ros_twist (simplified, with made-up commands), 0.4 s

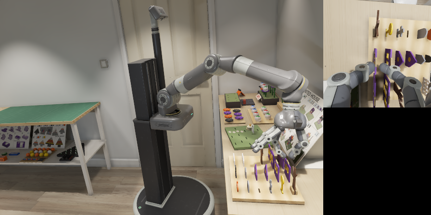R 719 -339 123, -3 -25 -97, -97 -21 8, 8, tips 0 -16 175, 30 124 157, 0 15 178, -30 124 157. Base. Camera 685 -1289 649, -45 84 -31, 89 43 -12

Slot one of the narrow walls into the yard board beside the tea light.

twist: {linear: {x: 0.002, y: -0.009, z: -0.034}, angular: {x: 0.02, y: -0.01, z: 0.00}}
gripper: {position: 0.009}
thumb: {thumb_x: 0.000, thumb_y: 0.000, thumb_z: 0.000}
index: {index_x: 0.000, index_y: 0.000, index_z: 0.000}
middle: {middle_x: 0.000, middle_y: 0.000, middle_z: 0.000}
ring: {ring_x: 0.000, ring_y: 0.000, ring_z: 0.000}
cmd_vel: {linear: {x: 0.000, y: 0.000}, angular: {z: 0.000}}
